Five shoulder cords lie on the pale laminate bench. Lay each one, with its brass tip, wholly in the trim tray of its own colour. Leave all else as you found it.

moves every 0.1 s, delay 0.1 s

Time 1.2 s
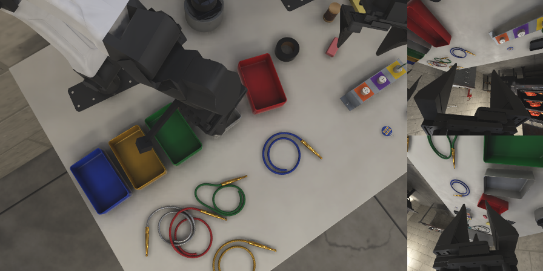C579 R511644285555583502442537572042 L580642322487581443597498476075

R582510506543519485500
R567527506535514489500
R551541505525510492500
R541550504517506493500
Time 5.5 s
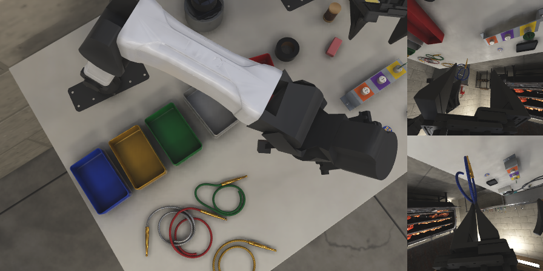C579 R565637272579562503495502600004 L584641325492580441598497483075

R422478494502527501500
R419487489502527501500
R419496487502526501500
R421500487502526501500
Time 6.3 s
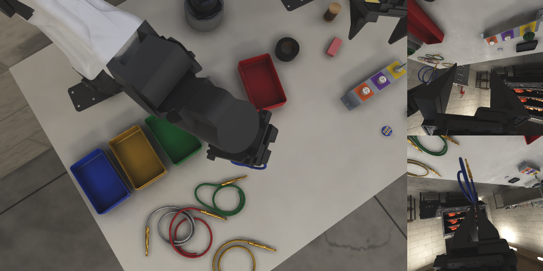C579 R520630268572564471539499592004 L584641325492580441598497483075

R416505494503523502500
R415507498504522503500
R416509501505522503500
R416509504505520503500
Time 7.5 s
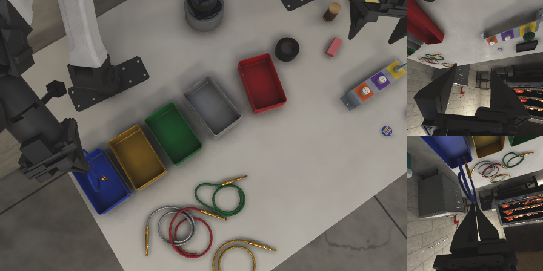C579 R447631261534567434589500546004 L584641325492580441598497483075

R486503504502498498500
hold
hold
R503495501
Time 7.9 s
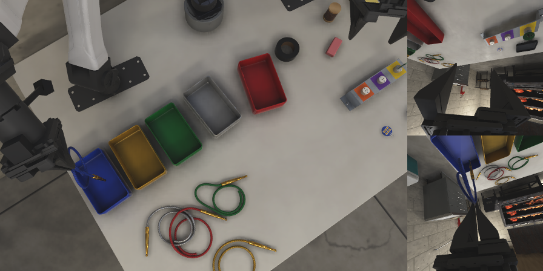C579 R441634262534569436589498545004 L584641325492580441598497483075

hold
hold
hold
hold
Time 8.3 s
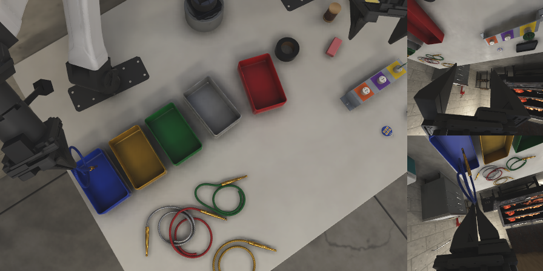C579 R441634263535569436589498546004 L584641325492580441598497483075

hold
hold
hold
hold
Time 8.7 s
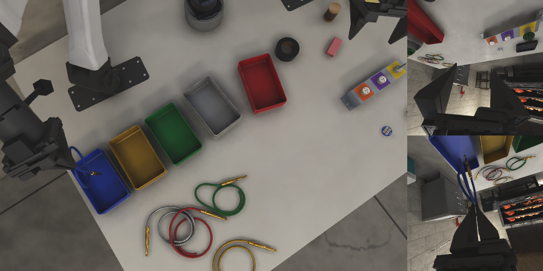C579 R441634263535569436589498546004 L584641326492580441598497483075

R499510497499499501500
R497526495498498502500
R496544491497498504500 L498504505502500501500
R496557489497498505500
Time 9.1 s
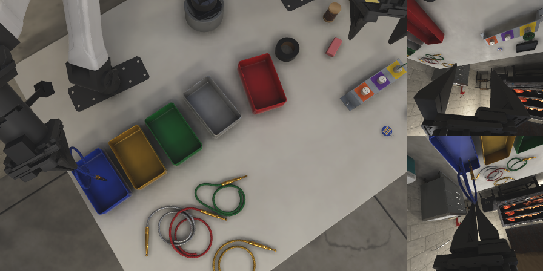C579 R441637262535569437588498547004 L584641326492580441598497483075

R498556484
R501550477
R503545476494500505500
R504543477
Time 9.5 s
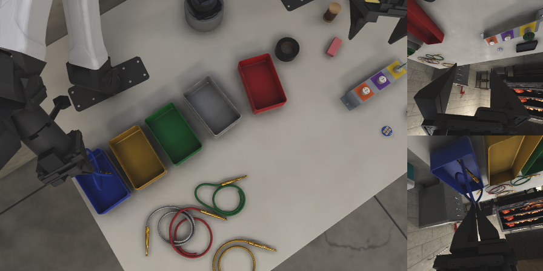C579 R443655262536571439587498550004 L584641326492580441598497482075

R504543482
R505542486496503503500
R505540490
R504536492496503502511
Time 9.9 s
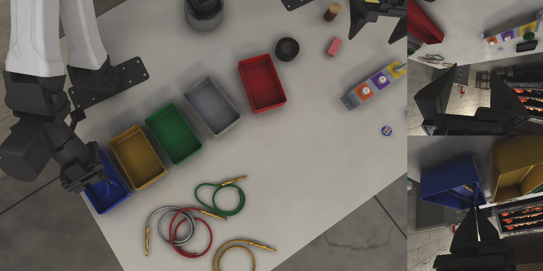C579 R446669259536571440586500551004 L584641326492580441598497482075

R501525492
hold
hold
hold
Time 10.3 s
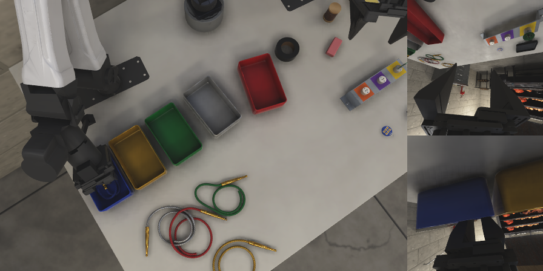C579 R447676258534570437587502550015 L584641326492580441598497482075

hold
hold
hold
hold
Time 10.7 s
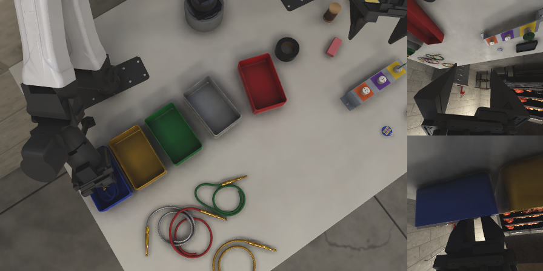C579 R446676257534569436587503549015 L584641326492580441598497482075

R500495497501501501505
R500483493501501501511
R504466487
R509450482500500501506
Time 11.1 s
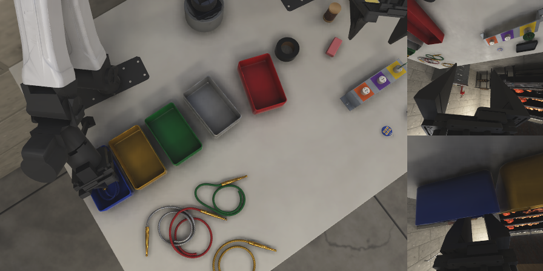C579 R447675257534570437587503549026 L584641326492580441598497482075

R518444480501495501500
R524452485504488502507
R528474493508478505500
R529495499510468507500
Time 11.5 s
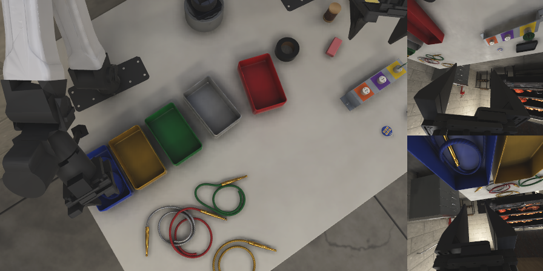C579 R452657248537567435583507555039 L584641326492580441598497482075

R530510503511460509500
R532515504510454509500
R534513502508450509500
R536510500506448508503
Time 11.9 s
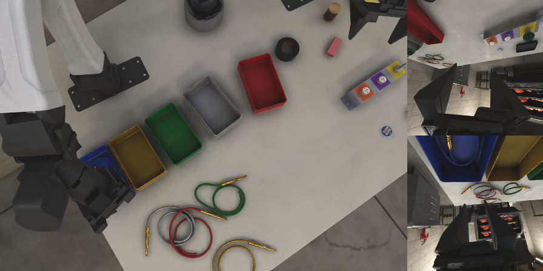C579 R460659246548576456562506579039 L584641326492580441598497482075

R539511498505448507500
R541515498504450506500
R542521498504457505500
R539523498504467504500
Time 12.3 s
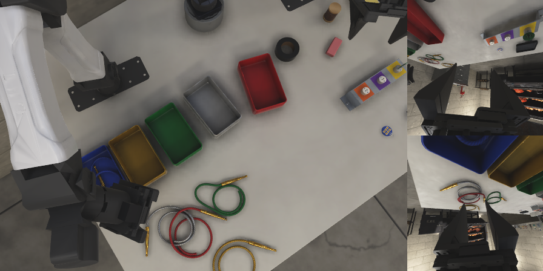C579 R471662243556582484520505598042 L584641326492580441598497482075

R529518499503478502500
hold
hold
R504499499
